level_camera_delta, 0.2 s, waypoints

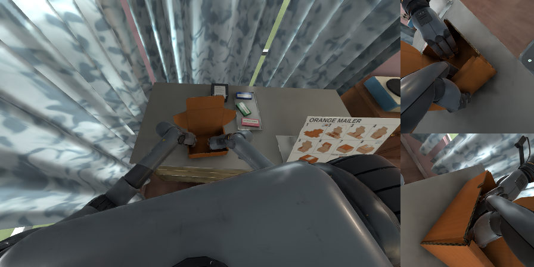R 83 728 310, -5 93 37, -99 -1 -11, 0, tips 15 40 123, 24 50 123, 6 52 124, -13 52 121. L -81 720 313, -19 97 16, -98 -17 -10, 8, tips 16 -50 118, 26 -74 124, 6 -74 123, -15 -73 120. Base. Head -14 62. Camera 1528, 0 88 47, 100 0 0

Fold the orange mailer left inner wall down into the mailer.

R505512500499500499500t500502499i500505502m500500499r500500500 L503497502500500500492t505480489i499519495m500508499r501508499 B500500500
